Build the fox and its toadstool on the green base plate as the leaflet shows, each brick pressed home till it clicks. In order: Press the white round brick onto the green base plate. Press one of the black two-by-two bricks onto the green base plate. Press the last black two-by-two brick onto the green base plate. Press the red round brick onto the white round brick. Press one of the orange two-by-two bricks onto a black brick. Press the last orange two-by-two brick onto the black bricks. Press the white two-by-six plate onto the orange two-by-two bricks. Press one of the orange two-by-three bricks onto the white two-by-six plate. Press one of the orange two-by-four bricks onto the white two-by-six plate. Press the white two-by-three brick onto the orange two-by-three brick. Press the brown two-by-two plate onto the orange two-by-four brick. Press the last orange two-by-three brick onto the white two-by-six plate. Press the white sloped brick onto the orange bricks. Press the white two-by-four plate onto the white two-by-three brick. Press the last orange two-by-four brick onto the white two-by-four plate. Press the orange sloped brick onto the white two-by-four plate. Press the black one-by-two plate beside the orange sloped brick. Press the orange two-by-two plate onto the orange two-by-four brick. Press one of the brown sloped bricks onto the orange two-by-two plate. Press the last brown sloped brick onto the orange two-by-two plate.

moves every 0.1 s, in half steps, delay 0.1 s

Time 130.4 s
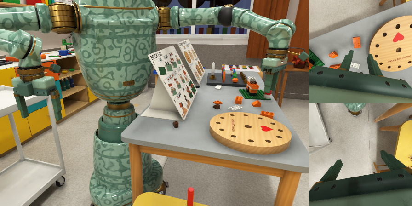C521 R411571397500600500599500483110e345498422 L614566447500600500425500434041e585494511

hold
hold
L500508502500494500500
L501522504500488500500
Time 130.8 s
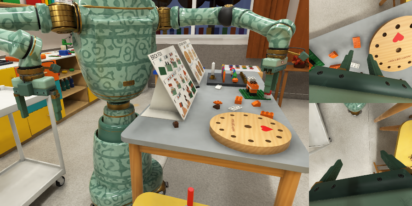C521 R411571397500600500599500483110e345498422 L614566447500600500425500434041e585494510

L505538509500482500500
L505548509500476500500
L506554511500472500500
L504556511500472498500
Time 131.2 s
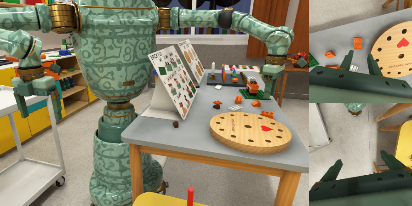C521 R411571397500600500599500483110e345498422 L615574448500600500434500425041e585498510

L505552509500476498500
L505546507500480500507
L503530507498488500500
L499516504
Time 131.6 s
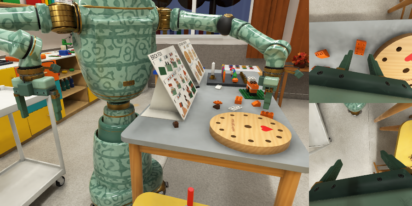C521 R411571397500600500599500483110e345498422 L616585450500600500449500414048e584505509

L500506502500498500500
hold
hold
hold
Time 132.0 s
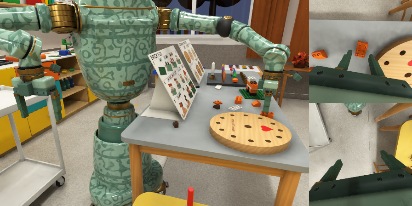C521 R411571397500600500599500483110e345498422 L616587450500600500451500413048e584506509

L498508500500502498500
L498520500498504498500
L500526500
L500524502
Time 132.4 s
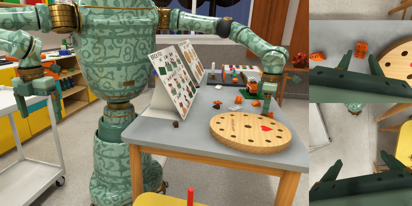C521 R411571397500600500599500483110e345498422 L616590450501600500450500414048e583507509

L498518502
L500510502
hold
L500500500
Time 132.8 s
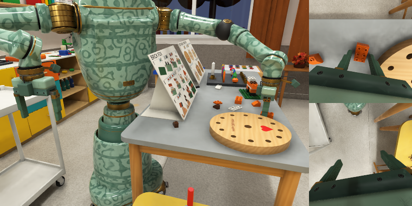C521 R411571397500600500599500483110e345498422 L616594450501600500449500414048e583510508

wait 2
L500498500500500500460
L500498500500500500460
L500498502500500500460
L500500502
hold
L500500500500500500464
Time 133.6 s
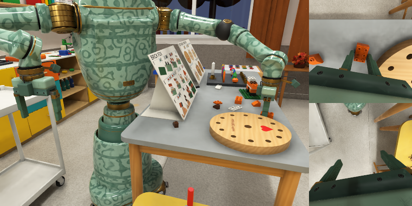C521 R411571397500600500599500483110e345498422 L616594450501600500449500414036e583510508

hold
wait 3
L498480502
L496462501500504500500
L487450506500520500500
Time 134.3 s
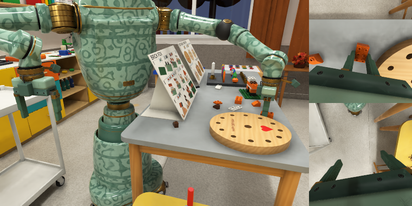C521 R411571397500600500599500483110e345498422 L616593450501600500449500414030e583509508

L474448508502540500500
L466454510502554502500
L461464513502560502500
L457470515500560502500
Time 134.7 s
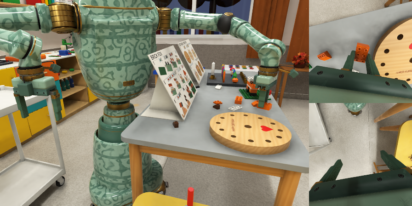C521 R411571397500600500599500483110e345498422 L611582451501600500429501430030e586502514

L457472513500560502500
L457474513500560502500
L457474513502560500500
L461476511502552500500
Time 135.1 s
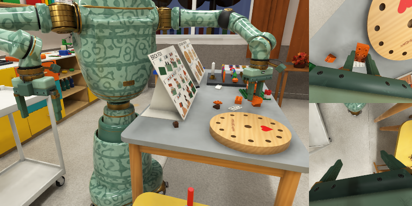C521 R411571397500600500599500483110e345498422 L602576454500600499405500468030e587497521

L470482511502542502500
L481490507500528502500
L491494503500514500500
L496496501
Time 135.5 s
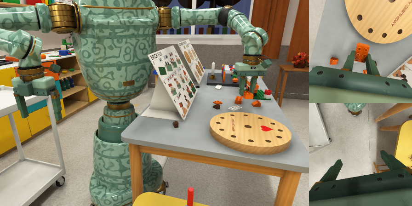C521 R411571397500600500599500483110e345498422 L595573456500600500400500499030e588494524

hold
hold
hold
B499502504
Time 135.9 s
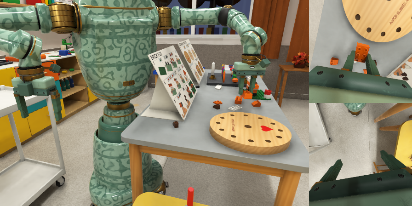C521 R411571397500600500599500483110e345498422 L595572456500600500400500501030e588494524

B496508517
B491515535
B486521550
B483526560
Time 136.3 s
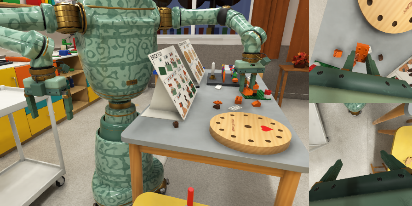C521 R422572399500600500600500490110e352498421 L601572471500600501400500494030e589494535

B481528564
B482526562
B485523553
B489517539
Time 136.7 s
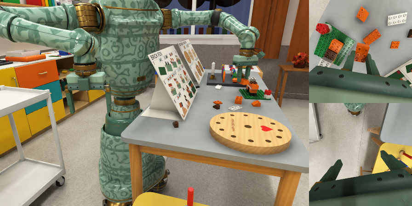C521 R450571409500600500600500508110e377498417 L613572513500600500403500476030e589494573

B494510521
hold
hold
hold
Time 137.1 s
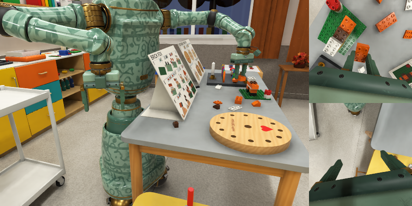C521 R457571413500600500599500514110e387498418 L615572526500600500404500471030e587494588

hold
hold
hold
L500496500
